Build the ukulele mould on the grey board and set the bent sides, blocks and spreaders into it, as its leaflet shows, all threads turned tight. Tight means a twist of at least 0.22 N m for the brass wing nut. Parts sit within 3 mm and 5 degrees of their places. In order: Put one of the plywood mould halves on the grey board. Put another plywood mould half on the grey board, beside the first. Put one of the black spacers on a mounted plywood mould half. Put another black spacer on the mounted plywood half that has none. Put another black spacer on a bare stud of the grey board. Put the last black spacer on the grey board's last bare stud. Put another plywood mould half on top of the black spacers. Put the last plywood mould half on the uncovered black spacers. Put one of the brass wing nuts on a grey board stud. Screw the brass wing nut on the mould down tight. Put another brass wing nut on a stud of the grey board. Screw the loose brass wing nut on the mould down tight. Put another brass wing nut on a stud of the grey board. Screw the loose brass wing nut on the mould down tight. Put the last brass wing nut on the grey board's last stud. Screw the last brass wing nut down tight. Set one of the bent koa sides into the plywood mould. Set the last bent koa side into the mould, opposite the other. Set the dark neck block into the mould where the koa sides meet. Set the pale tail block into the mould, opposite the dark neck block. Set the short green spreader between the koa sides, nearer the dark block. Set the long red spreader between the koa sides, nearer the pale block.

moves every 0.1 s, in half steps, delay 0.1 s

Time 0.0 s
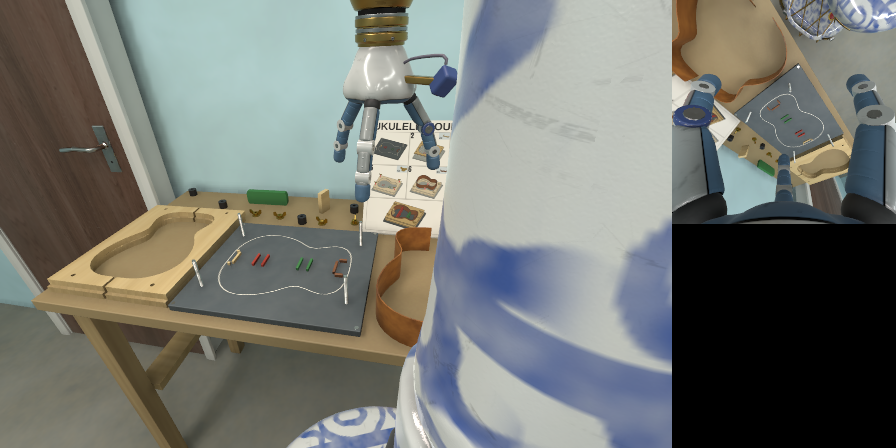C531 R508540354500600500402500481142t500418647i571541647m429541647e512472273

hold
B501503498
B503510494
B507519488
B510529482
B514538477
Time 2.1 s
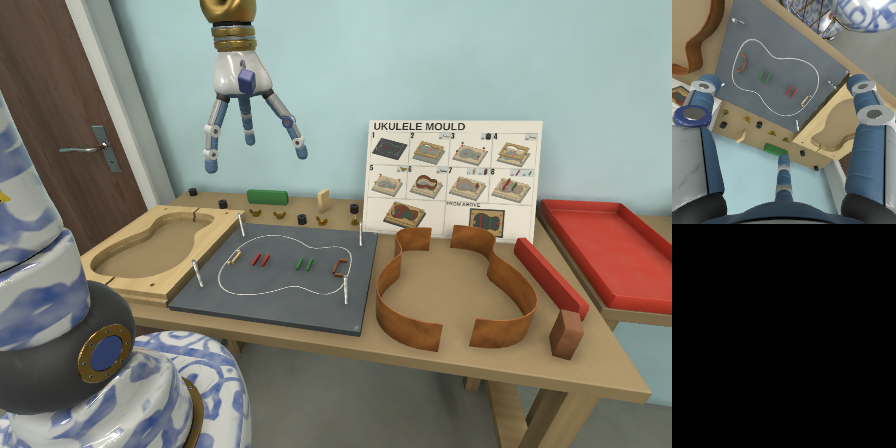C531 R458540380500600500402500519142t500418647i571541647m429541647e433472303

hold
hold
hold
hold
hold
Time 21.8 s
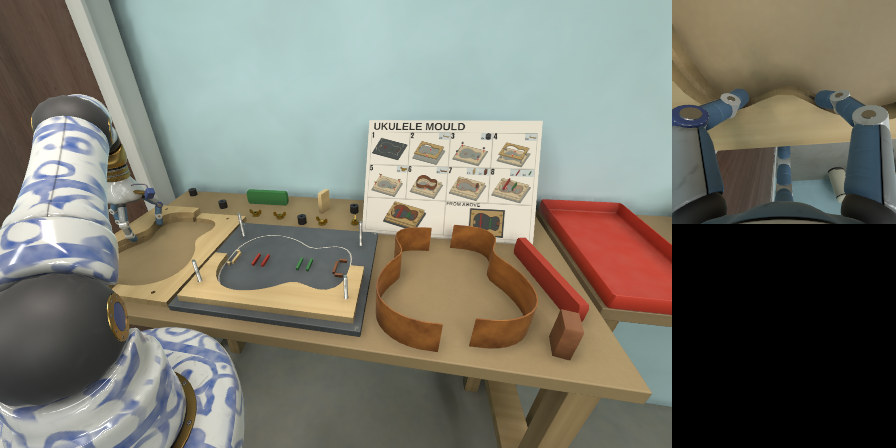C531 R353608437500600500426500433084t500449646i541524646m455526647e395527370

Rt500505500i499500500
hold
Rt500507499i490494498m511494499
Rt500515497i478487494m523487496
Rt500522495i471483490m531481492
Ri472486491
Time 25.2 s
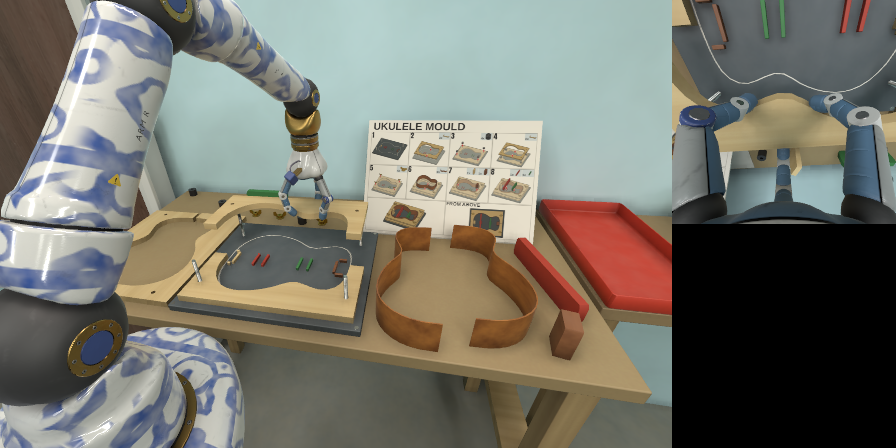C531 R477589417499600501431499572073t500458646i534521646m454525646e445492350

R503506500
Rt499517496i475493493m532483492
hold
R498498499502500501500
hold
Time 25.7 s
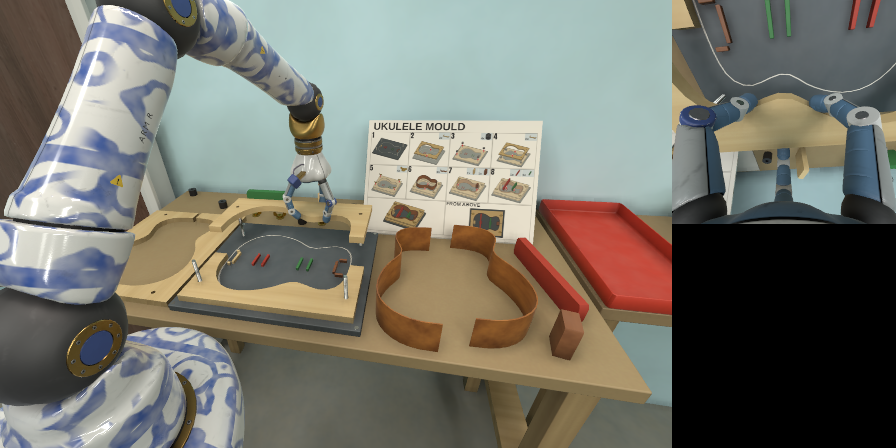C531 R478590417500600500432500573074t500458646i534521646m454526646e446493351

hold
R500498500
R500500500
R500502500t499516496i475494493m532483492
R500504500
R500506500
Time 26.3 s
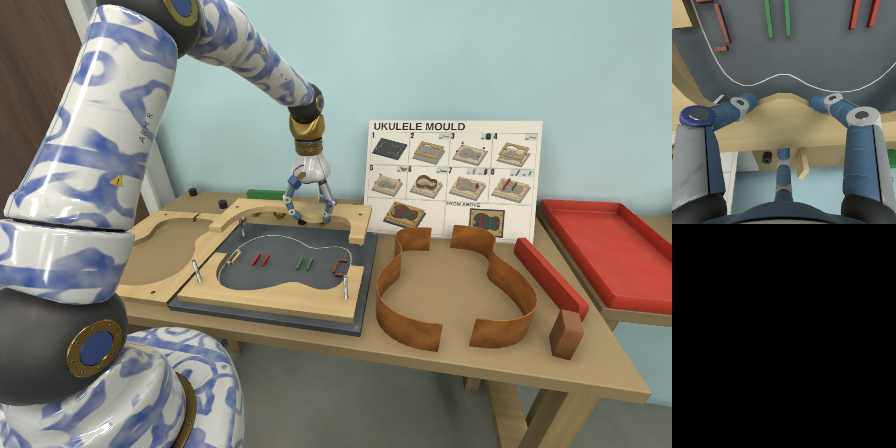C531 R478591417500600501432499573074t500458646i534521646m454526646e446493351

R500506500500498503500e496504505
R500506500e496504505
R500506500e498504503
R501506498e502502501
R500506500t499515496i476494493e502502501
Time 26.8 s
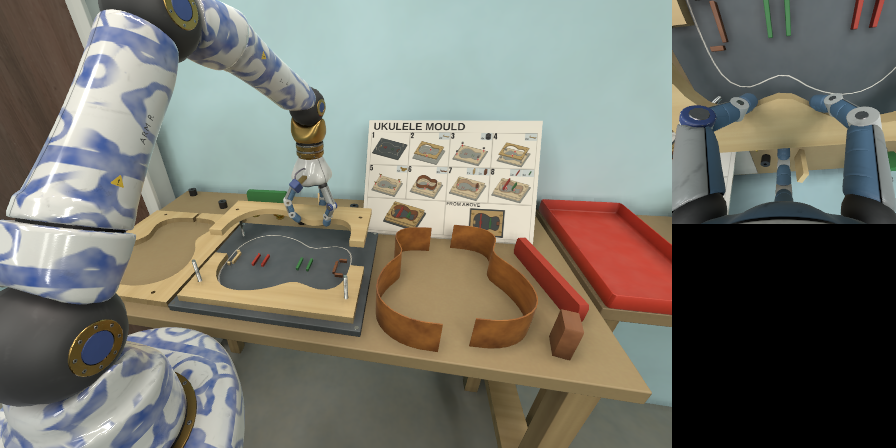C531 R478593417498600501431498573074t500458646i534521646m454526646e446494352

R500504500e502500501
hold
hold
hold
R500504500
R500512500
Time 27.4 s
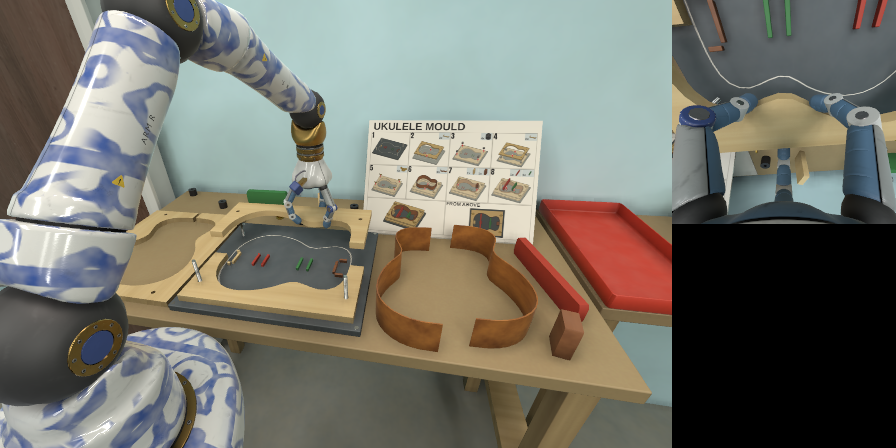C531 R478594417499600501431498573074t500458646i534521646m454526646e446494352

R500526500t499515497i475495493m533484492
R500536500
R500542500
R500542500
R500538500
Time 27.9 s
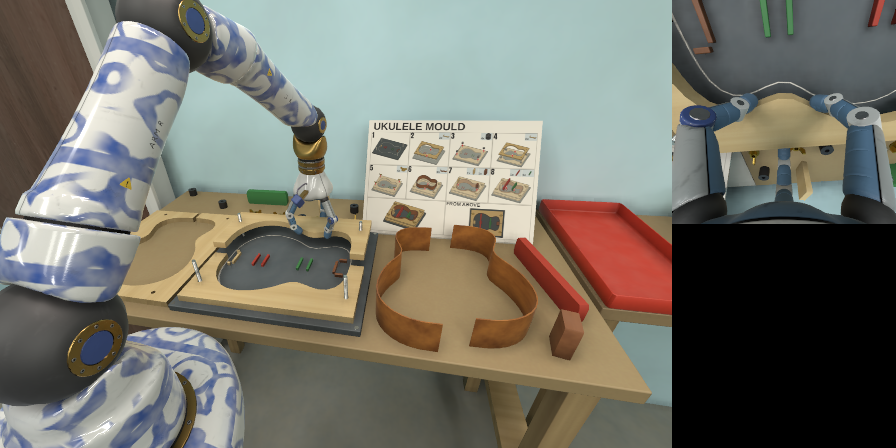C531 R478603417498600501431498573074t500459646i534522646m454527646e447497355

R498530499
R498518499
R500510500t499514497i474495492
hold
hold
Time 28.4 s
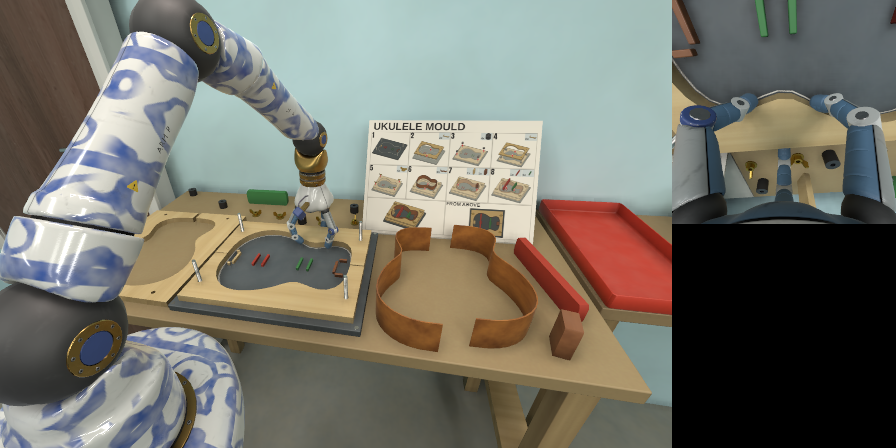C531 R478609417499600501431498573074t500459646i534522646m455527646e448500357

R498500499500500500500t499510498i480496495m525487496
Rt500504500i493499499m509495500
Rt500499500i501500500m500501500
R500498500t500499500i501501500m500501500
R500492500t500498500i502501500m499501500
R500478500t500498500i502502500m499501500
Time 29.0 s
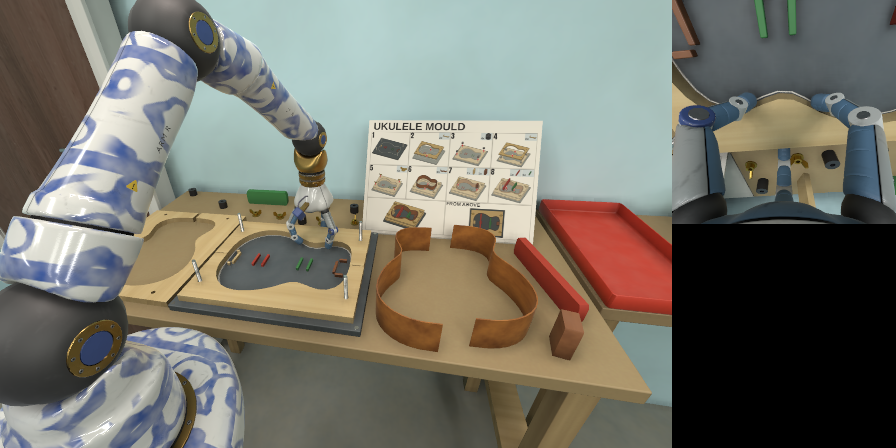C531 R478608417499600501432498573078t500457646i536522647m452528646e448500357

R500458500t500493500i506504500m496502500
R502442501t500487500i512506500m491505500
R500444500t500489500m494503500
R501456498i508503500m498501500
R500476500m502498500
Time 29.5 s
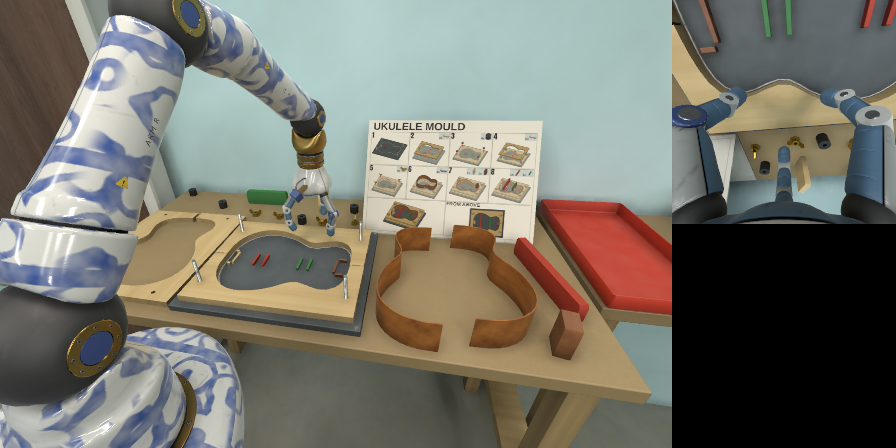C531 R478597417499600501432498573099t500444646i547528647m445532647e447495353

Rm503498500
R500500500m504498500
Rm504498500
R500500503t500502500i498498500m502499500
R494502518t500508500i493496500m505497500
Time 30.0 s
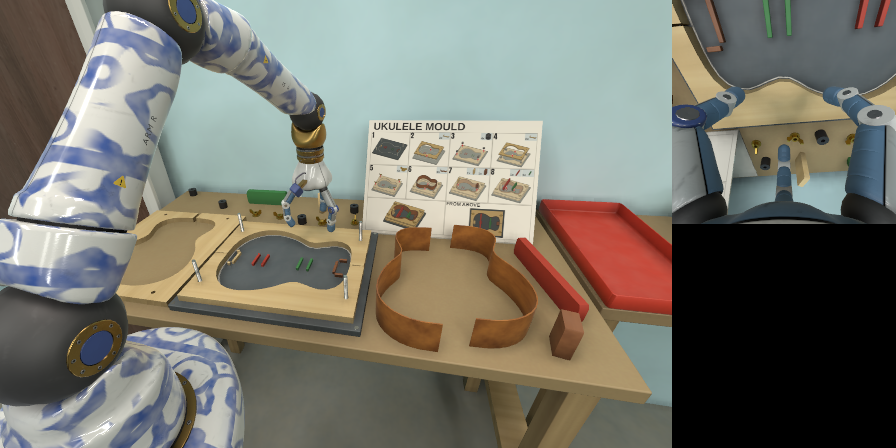C531 R478595417499600501431498573098t500444646i549528647m450529647e446494352

R485504536500498500500t500511500i490494500m510494500
R473508568500494497500i490494500m510494500
R464510593500492497500t500508500i490494500m510494500
R457512608500490500500t500511500i490494500m510494500
R460512605500490500500t500511500i489494500m510494500
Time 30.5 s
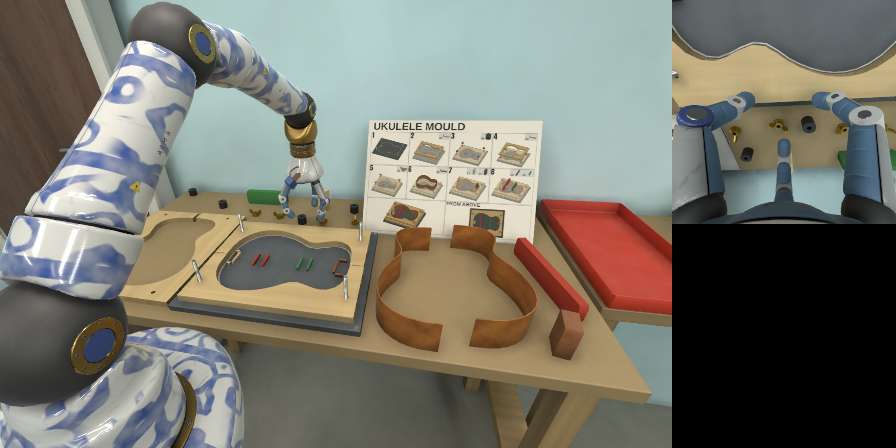C531 R472597433499600500429500570071t500456646i537521647m461523647e445502361

R468510581t500511500i490494500m510494500
R479508554503496500500t500504500i495497500m509495500
R489502527t500504500i496498500m505497500
Rt500500501m501499499
Rt500505499i494496498m504497498
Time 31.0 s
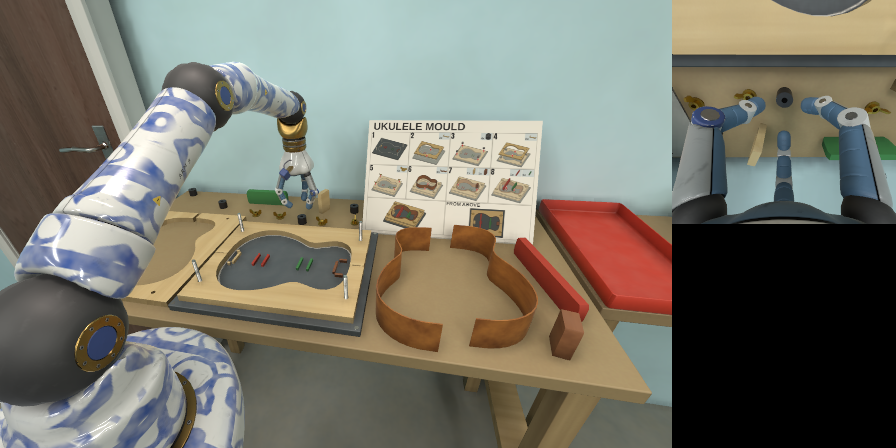C531 R466598448499600500425500567046t500468646i526515647m473516647e444518372

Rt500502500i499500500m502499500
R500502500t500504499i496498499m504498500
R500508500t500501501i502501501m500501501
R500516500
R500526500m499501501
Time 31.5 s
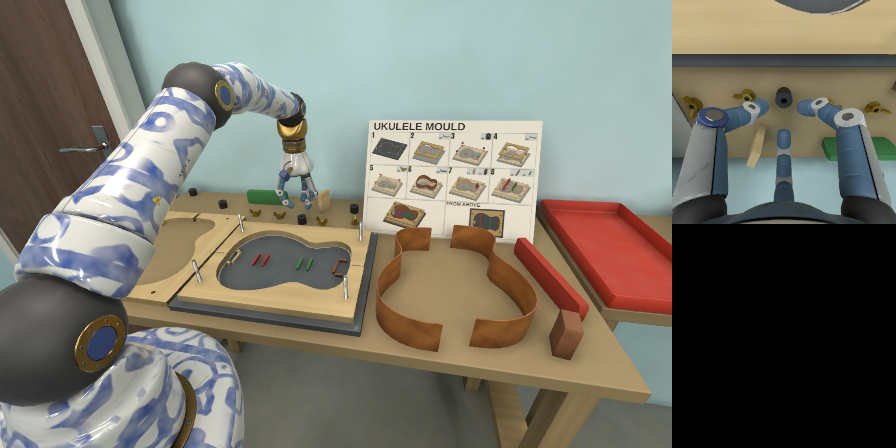C531 R466600448499600501425499567039t500471646i523513646m476514646e444518372

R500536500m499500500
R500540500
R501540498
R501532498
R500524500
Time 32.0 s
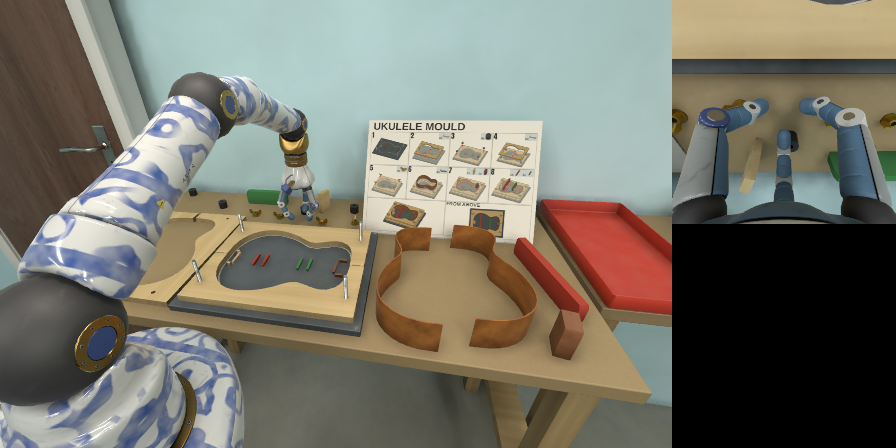C531 R466609448499600500425499567041t500471647i525514647m475514646e444522373

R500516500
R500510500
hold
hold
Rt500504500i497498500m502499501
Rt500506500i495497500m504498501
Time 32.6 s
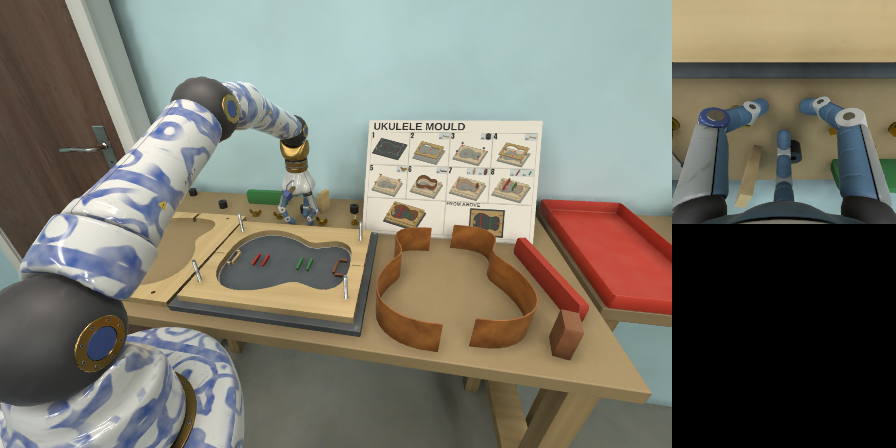C531 R466612448499600501425499567041t500472647i524514647m475514646e445523374

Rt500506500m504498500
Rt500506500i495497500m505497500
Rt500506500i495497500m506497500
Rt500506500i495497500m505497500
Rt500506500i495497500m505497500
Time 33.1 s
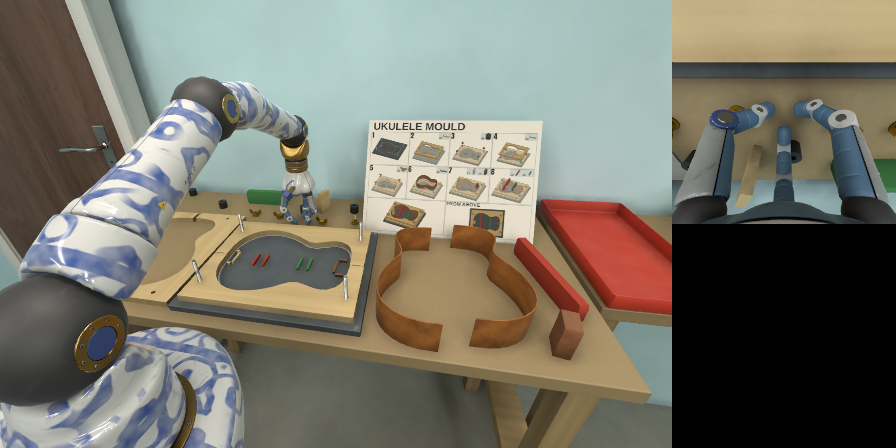C531 R466612448499600501425499567025t500481647i518510647m481511647e445523374

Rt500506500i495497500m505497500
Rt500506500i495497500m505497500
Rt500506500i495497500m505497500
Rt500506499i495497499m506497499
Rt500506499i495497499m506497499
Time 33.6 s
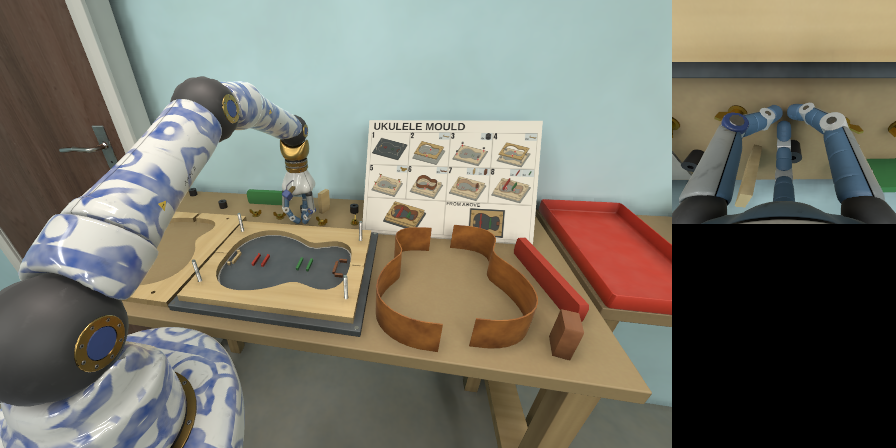C531 R466612448499600501425499567009t500490647i511506647m488507647e445523374

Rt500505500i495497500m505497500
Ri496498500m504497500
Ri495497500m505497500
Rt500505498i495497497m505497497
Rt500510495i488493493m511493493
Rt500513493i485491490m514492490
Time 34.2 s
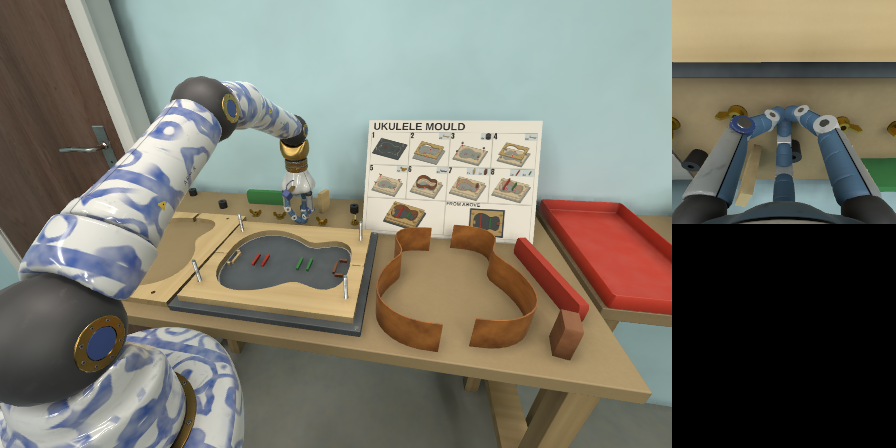C531 R466612448499600501425499567000t500494648i507504648m493504648e445523374

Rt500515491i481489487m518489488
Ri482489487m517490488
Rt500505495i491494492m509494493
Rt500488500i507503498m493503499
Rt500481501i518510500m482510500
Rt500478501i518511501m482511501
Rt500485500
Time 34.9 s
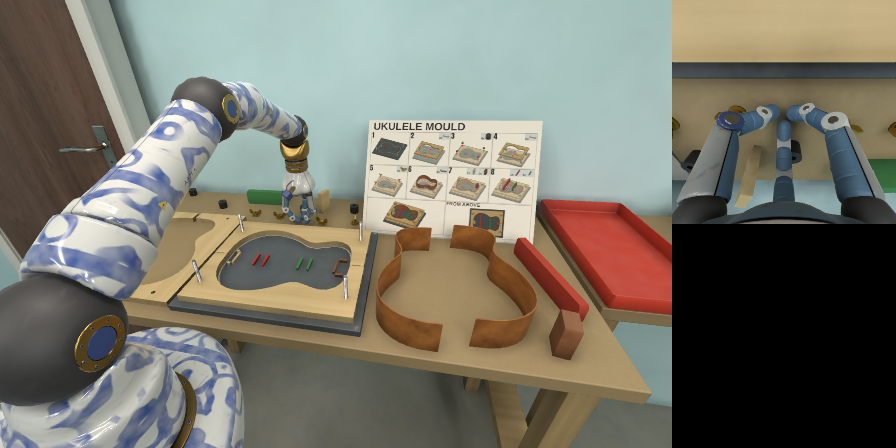C531 R466612448499600501425499567026t500479647i518511646m482511646e445523374

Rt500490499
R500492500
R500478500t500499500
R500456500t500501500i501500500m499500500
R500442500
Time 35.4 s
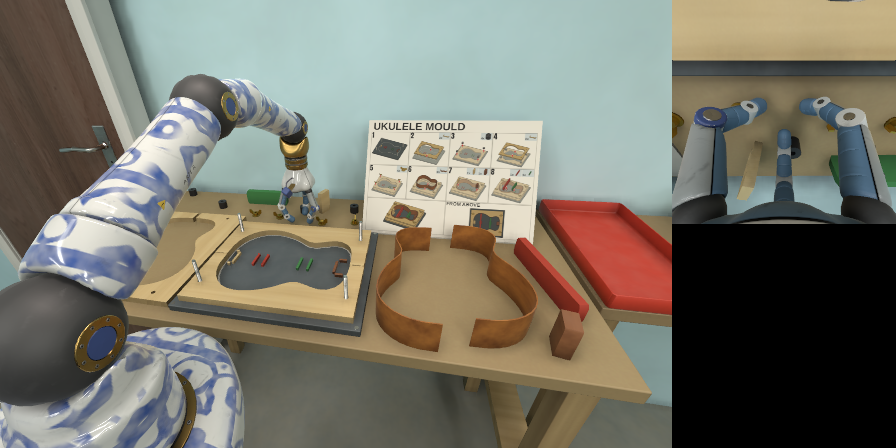C531 R466609448499600501425499567042t500470646i525515647m475515647e445522374

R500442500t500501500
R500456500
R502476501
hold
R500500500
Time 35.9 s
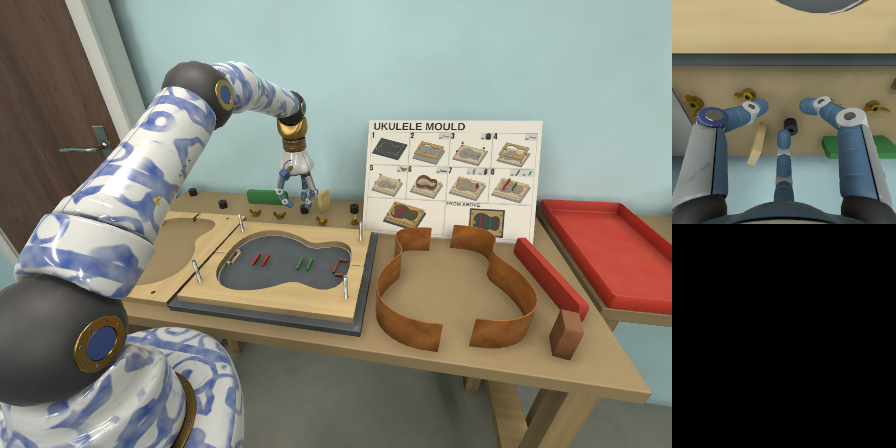C531 R466598448499600501425499567042t500471646i525514647m475515647e444518372

hold
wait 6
R500500510504500498500
R499500524510500497500
R499500544516500495500
R499500557522500494500
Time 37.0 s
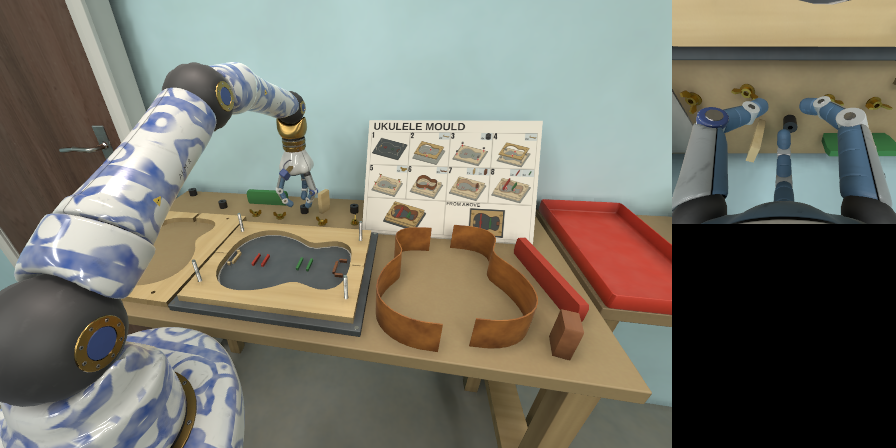C531 R466599452501600505425497567042t500471646i525514647m475515647e444520373

R498500552521500496500
R498502536515500497500
R498500519508500499500
hold
hold
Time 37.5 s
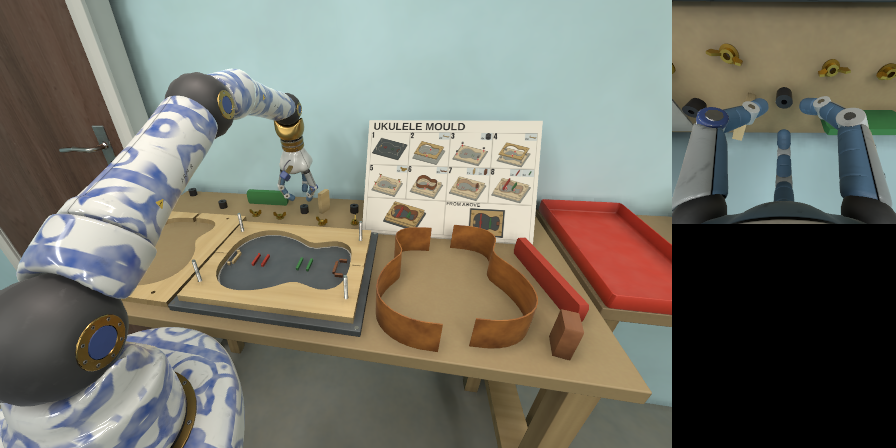C531 R466599462504598517425491566042t500471646i525514647m475515647e443522374

hold
R502506501
R503516502
R502528504
R502536507
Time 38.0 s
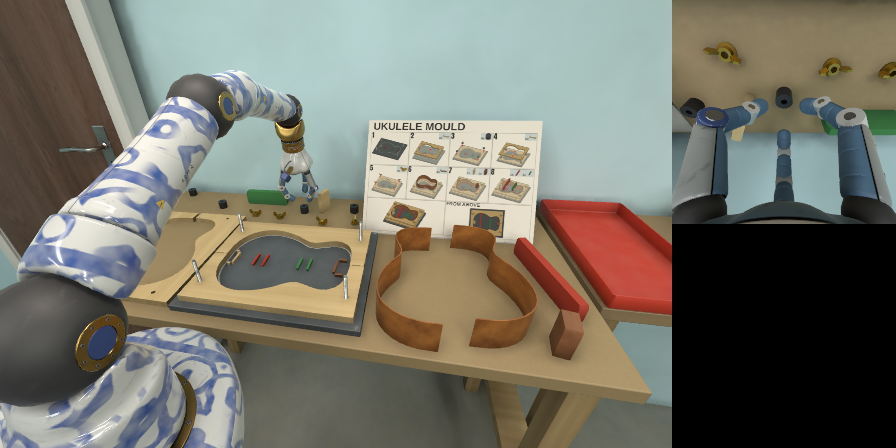C531 R466600462503598518425491566042t500471646i525514647m475515647e444523374

R501540508
R502538507
R501532506
R502524504
R500516503
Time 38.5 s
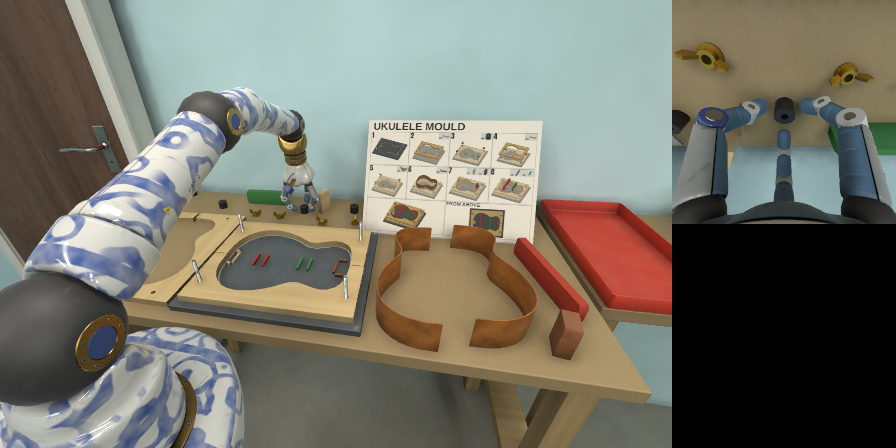C531 R466610464503598517425491566042t500471646i525514647m475515647e444529376

R500510500
hold
hold
R500504500t500504500i496498500m505497500
hold
R500502500t500504500
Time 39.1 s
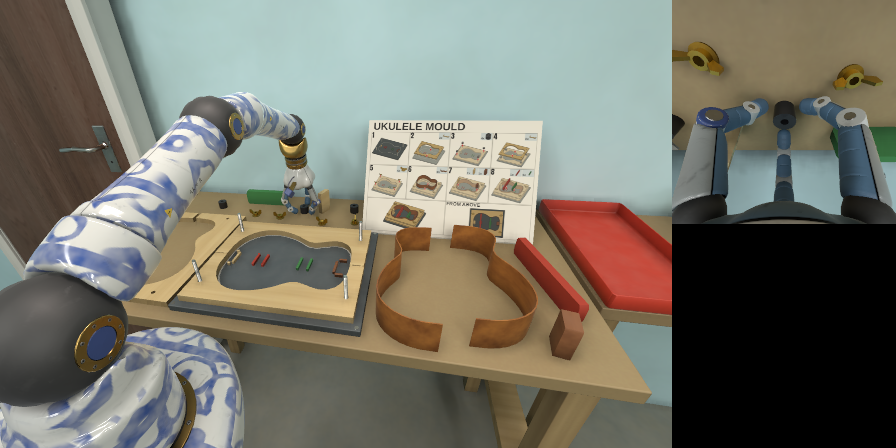C531 R466611464503598518425491566041t500471646i525514646m475514647e444530377

Rt500504500i496498500m505497500
Rt500504500i496498500m505497500
Rt500504500i496498500
Rt500504500i496497500m505497500
Rt500504500i496497500m505497500
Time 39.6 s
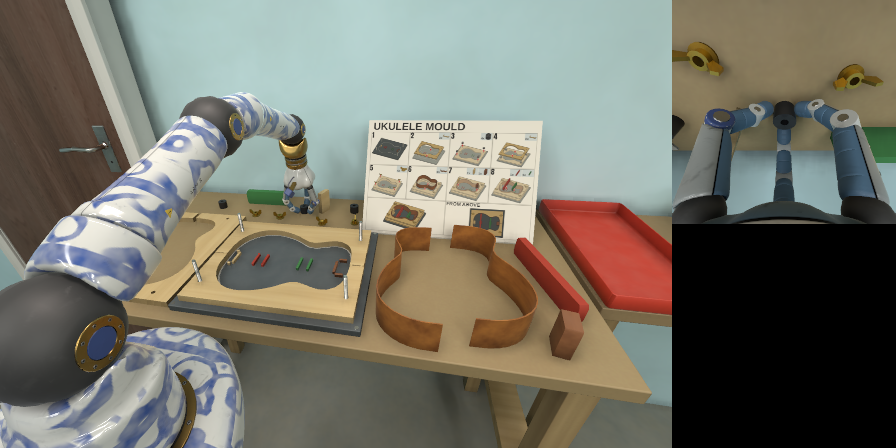C531 R466612464503598518425491566026t500478646i519511646m483510647e444530377

Rt500504500i496497500m505497500
Rt500502499i497498498m504498498
Rt500507497i491494495m510495494
Rt500511494i485491491m515491490
Rt500512494i484491491m516491490
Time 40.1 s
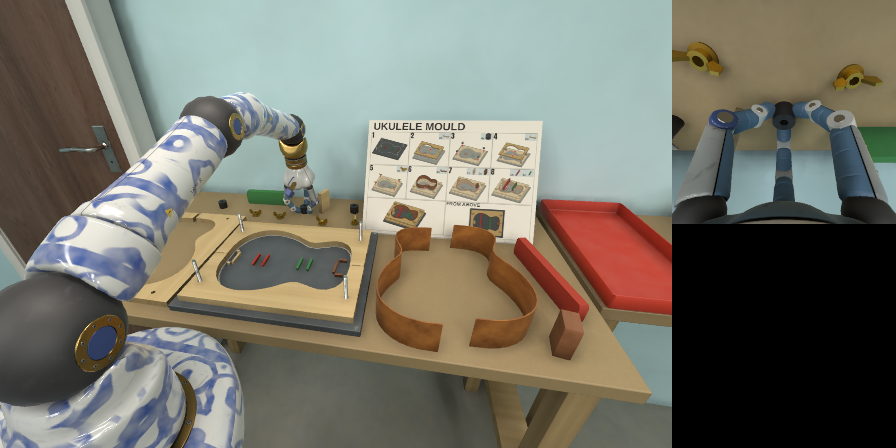C531 R466612464503598518425491566021t500480646i517510646m486508647e444530377

Rm515492491
hold
hold
R500486500
R501470498
R507446490
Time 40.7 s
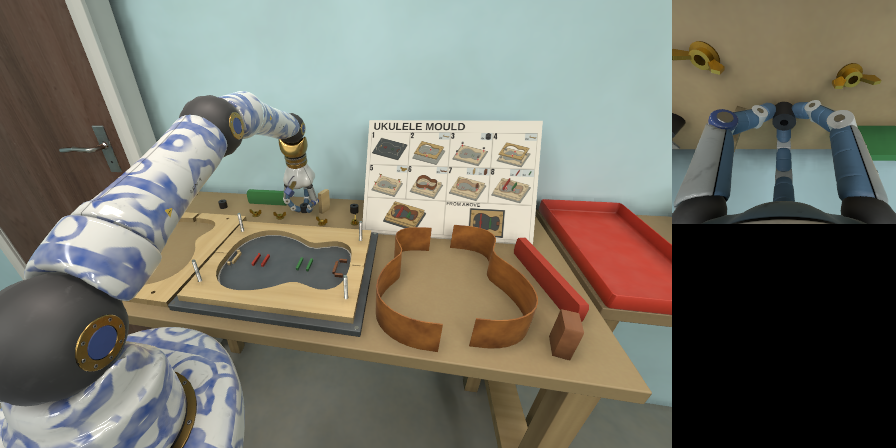C531 R466610464503598518425491566019t500481646i516509646m487507646e444530377

R516428479
R535430454e503430470
R552444429497500500500e511420456
R568458408496500502500
R579470397494500501500
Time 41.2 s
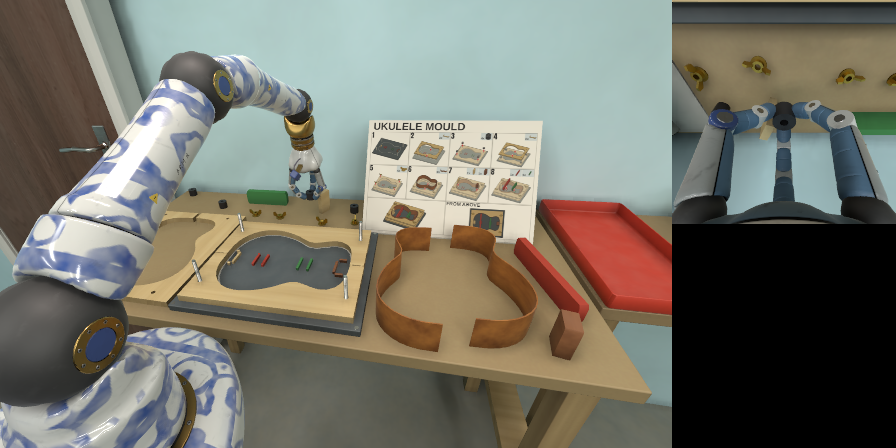C531 R477594450503598517425491566019t500481646i516509646m487507646e447511366

R583476392494500501500
R581478391494500501500
R581480391493498502500
R580482395
R571490408496500502500i484491491m514493492
